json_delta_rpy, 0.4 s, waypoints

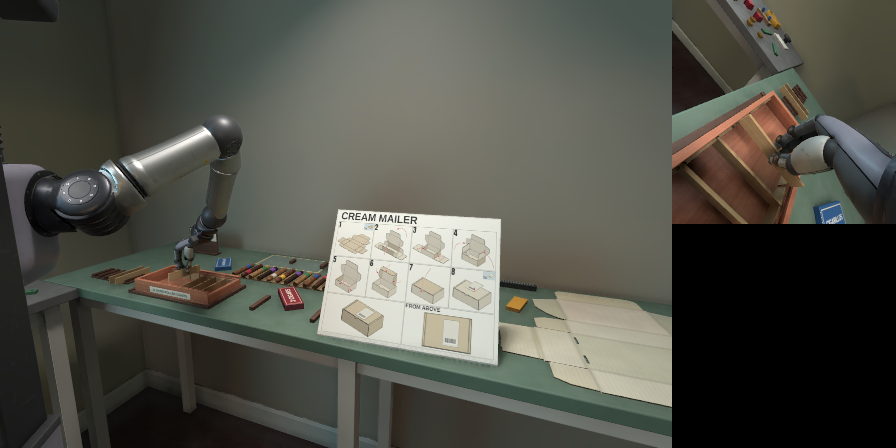R 430 -208 63, 3 5 -100, 46 88 6, 0, tips 13 34 105, 20 46 105, 6 46 106, -9 36 47. Base. Camera -627 -513 411, 97 -14 -20, -14 -99 1

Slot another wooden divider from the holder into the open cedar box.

{"arm": {"position": {"x": 0.4, "y": 0.2, "z": -10.5}, "rotation": {"roll": -1.2, "pitch": -2.0, "yaw": 0.0}, "thumb": {"thumb_x": 0.9, "thumb_y": 10.8, "thumb_z": -3.9}, "index": {"index_x": -1.3, "index_y": -4.5, "index_z": -1.7}, "middle": {"middle_x": -0.4, "middle_y": -5.6, "middle_z": -2.0}, "ring": {"ring_x": 0.0, "ring_y": -0.9, "ring_z": 0.8}}, "base": {"forward": 0.9, "left": 0.4, "turn_left": 0.1}}
